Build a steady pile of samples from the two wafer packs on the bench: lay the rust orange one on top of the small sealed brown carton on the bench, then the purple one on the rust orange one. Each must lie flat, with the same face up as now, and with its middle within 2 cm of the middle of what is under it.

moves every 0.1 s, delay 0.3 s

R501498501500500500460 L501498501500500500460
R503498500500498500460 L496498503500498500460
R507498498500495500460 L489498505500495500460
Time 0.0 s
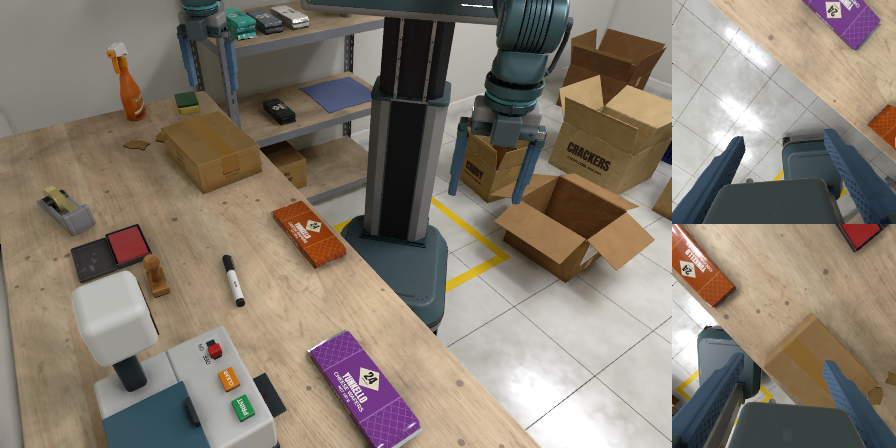C541 R437603479500600501402500521080e453540499 L558603386501600500402501522080e563540411

R513498495500492500460 L478498509499492500500
R519498492500487500461 L467498513499487500460
R523498490500484501500 L460498517499484500462
R526498490500482501500 L457498520500482500500
R528498490501481500500 L455498522500481500500
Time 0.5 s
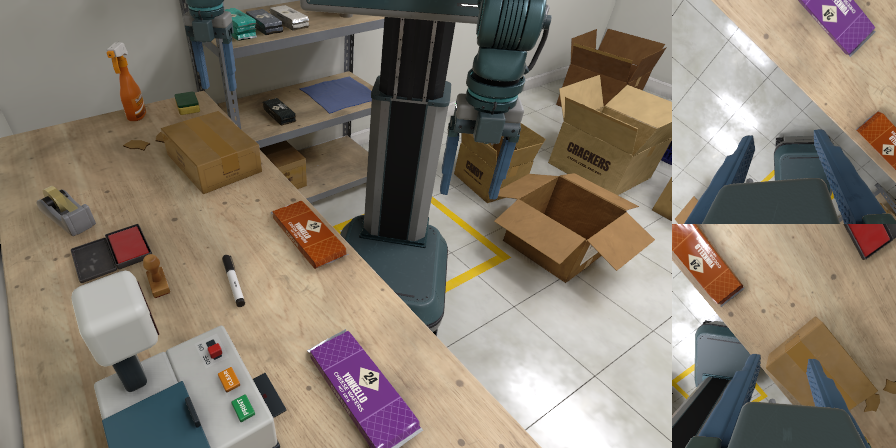C541 R441603478500600501401500512040e455540498 L551603388501600499401501512053e558540412

R528498491501481500500 L455498523499481500500
R528498491501481500500 L457498525499481500500
R529498492500482500500 L458498527499481501500
R528498494500482500500 L460498527499482501500
R525498495501483500500 L464498525499483500500
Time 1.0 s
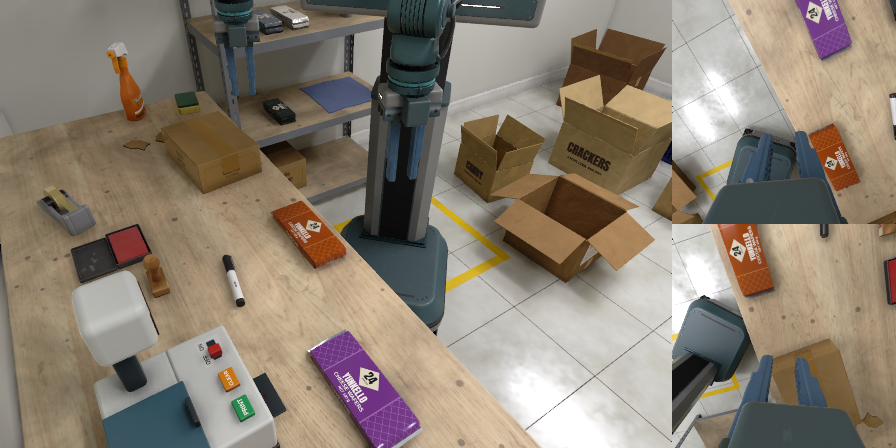C541 R456603472499600502403499477022e467540493 L526603399502600498403501477022e537540422

R521498496501487499500 L472498521500486500500
R515499497500491499500 L481498516500490501500
R509498499500495500500 L489498509500494501500
R505498501500498500500 L496498504
hold
